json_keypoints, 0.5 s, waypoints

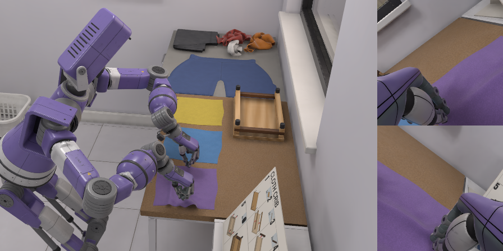R 510 -134 39, 1 0 -100, 100 1 1, 0, tips 14 40 124, 23 47 125, 6 50 125, -10 41 60. L 511 66 38, 1 0 -100, -100 -1 -1, 0, tips 14 -43 125, 24 -50 125, 6 -51 126, -10 -41 62. Base. Camera 627 -1505 1209, -7 84 -53, 99 10 3
{"right": {"points": [508.6, -134.6, 158.8, 499.8, -134.3, 38.7, 519.8, -134.1, 38.9], "thumb": [14.3, 40.1, 123.9], "index": [23.5, 47.4, 124.7], "middle": [6.2, 49.7, 125.1], "ring": [-10.0, 41.0, 60.3]}, "left": {"points": [509.7, 66.3, 158.0, 500.6, 65.7, 38.0, 520.6, 65.9, 38.1], "thumb": [14.5, -43.0, 124.7], "index": [23.5, -50.5, 125.4], "middle": [5.8, -51.0, 125.6], "ring": [-9.9, -41.0, 61.5]}, "base": [0.0, 0.0, 0.000]}

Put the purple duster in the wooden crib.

{"right": {"points": [510.0, -134.5, 154.8, 487.2, -134.5, 34.6, 535.3, -133.7, 35.1], "thumb": [14.2, 13.7, 127.5], "index": [27.0, 75.5, 129.7], "middle": [7.2, 78.4, 129.0], "ring": [-10.0, 41.0, 63.1]}, "left": {"points": [506.9, 66.0, 154.0, 485.3, 65.2, 33.9, 530.2, 65.9, 34.2], "thumb": [14.7, -16.3, 128.0], "index": [27.1, -76.0, 130.0], "middle": [7.0, -78.8, 129.4], "ring": [-9.8, -40.7, 64.7]}, "base": [0.1, 0.1, 0.000]}
